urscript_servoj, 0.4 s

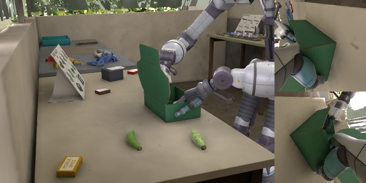R joints 18 48 -34 115 37 -32 -49, 592 -189 826, 68 -10 -73, 21 98 6, 16, tips 21 44 151, 30 80 153, 6 79 153. L joints 32 39 -50 107 44 -34 -81, 632 58 812, 82 -8 -56, 22 96 19, 5, tips 16 -37 153, 28 -63 153, 6 -61 151. Torso joints 547. Base. Camera 1411 1058 1285, -48 -83 -28, -86 51 -3
servoj([0.3061, 0.8379, -0.5889, 2.0044, 0.6513, -0.5609, -0.8494]) # right
rq_move(222) # right
set_thumb([0.021, 0.044, 0.151]) # right
set_index([0.030, 0.080, 0.153]) # right
set_middle([0.006, 0.079, 0.153]) # right
servoj([0.5660, 0.6889, -0.8673, 1.8685, 0.7697, -0.6001, -1.4108]) # left
rq_move(245) # left
set_thumb([0.016, -0.037, 0.153]) # left
set_index([0.028, -0.063, 0.153]) # left
set_middle([0.006, -0.061, 0.151]) # left
set_torso([0.547])
set_base([0.000, 0.000, 0.0000])

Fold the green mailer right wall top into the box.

servoj([0.3004, 0.8391, -0.5866, 1.9875, 0.6498, -0.5173, -0.8615]) # right
rq_move(255) # right
set_thumb([0.023, 0.054, 0.148]) # right
set_index([0.029, 0.066, 0.151]) # right
set_middle([0.006, 0.076, 0.152]) # right
servoj([0.5473, 0.6833, -0.8717, 1.8474, 0.7427, -0.5325, -1.4434]) # left
rq_move(255) # left
set_thumb([0.024, -0.064, 0.145]) # left
set_index([0.029, -0.050, 0.147]) # left
set_middle([0.006, -0.060, 0.150]) # left
set_torso([0.545])
set_base([0.000, 0.000, 0.0004])
